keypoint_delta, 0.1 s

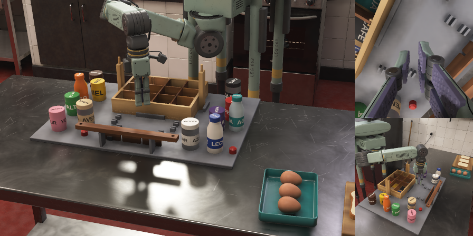R -134 747 1546, 1 100 0, 24 0 -97, 12. Base. Camera 1738, -1 47 88, 100 3 0

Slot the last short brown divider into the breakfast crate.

R494499477503500501493500499 B500500500
